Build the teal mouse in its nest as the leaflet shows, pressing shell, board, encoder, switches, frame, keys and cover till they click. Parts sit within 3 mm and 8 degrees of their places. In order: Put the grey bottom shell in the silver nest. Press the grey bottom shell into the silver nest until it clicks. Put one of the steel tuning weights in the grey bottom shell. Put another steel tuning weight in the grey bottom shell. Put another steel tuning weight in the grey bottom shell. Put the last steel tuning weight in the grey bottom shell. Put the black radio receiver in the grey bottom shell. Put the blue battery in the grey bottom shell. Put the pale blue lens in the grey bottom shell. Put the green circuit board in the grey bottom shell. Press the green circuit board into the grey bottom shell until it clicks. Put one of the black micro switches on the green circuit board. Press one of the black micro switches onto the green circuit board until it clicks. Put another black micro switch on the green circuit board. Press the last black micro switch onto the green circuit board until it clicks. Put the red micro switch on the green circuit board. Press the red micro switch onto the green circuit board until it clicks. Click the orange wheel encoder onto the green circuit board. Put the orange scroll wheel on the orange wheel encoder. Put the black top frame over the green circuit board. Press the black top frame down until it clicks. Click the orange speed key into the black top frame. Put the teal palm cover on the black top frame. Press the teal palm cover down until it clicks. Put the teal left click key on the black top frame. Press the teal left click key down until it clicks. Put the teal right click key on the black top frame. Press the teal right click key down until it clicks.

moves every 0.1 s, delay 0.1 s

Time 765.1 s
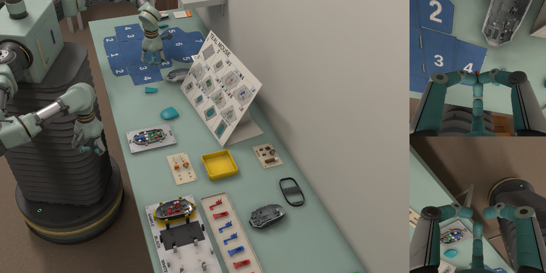C545 R413764492500600500426500567021t500482632i516509632m484509632e358711448 L449774638500600501590501457002t500510633i507494634m494497631e418715699

B527451517
B524456516
B521462514
B517468512
B514474509
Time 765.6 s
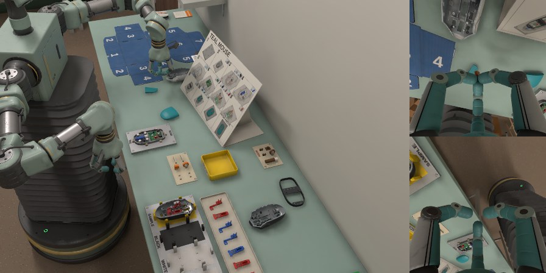C545 R430764472500600500422500562021t500482632i516509632m484509632e377711427 L458774621499600501593501462002t500510633i507494634m494497631e423715681

B510481507
B506488504
hold
hold
hold
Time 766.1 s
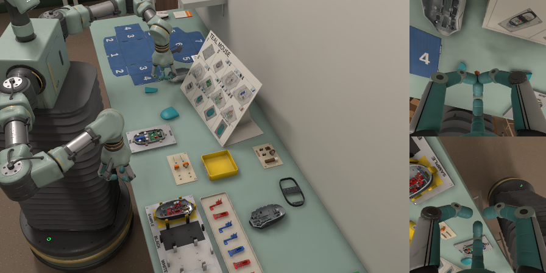C545 R436764467500600500421500561021t500482632i516509632m484509632e382711422 L461774616499600501593501464002t500510633i507494634m494497631e424715676

hold
hold
hold
hold
hold
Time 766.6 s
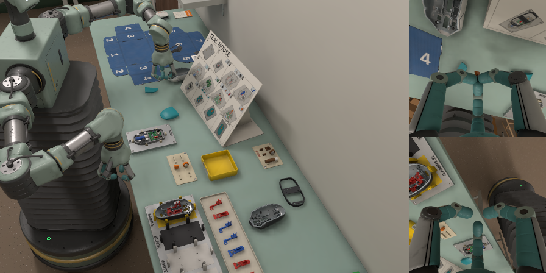C545 R435763467500600500421500561021t500482632i516509632m484509632e381711422 L461774616499600500593501464002t500510633i507494634m494497631e424715676

hold
hold
hold
hold
L497499498499500501500
L494499494497500502500
